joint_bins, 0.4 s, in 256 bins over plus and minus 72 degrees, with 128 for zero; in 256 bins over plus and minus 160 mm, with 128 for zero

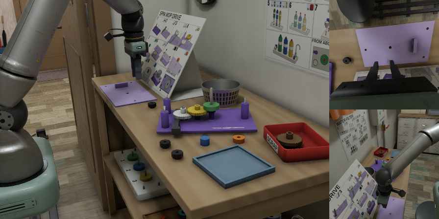R joints -1 27 42 97 -20 63 49, 470 274 877, 0 0 -100, 1 100 0, 32. Torso joints 354. Base. Camera 128 -935 1214, 32 88 -35, 93 -36 -5

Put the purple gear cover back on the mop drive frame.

107 138 125 119 123 129 145 75 128 128 128 128
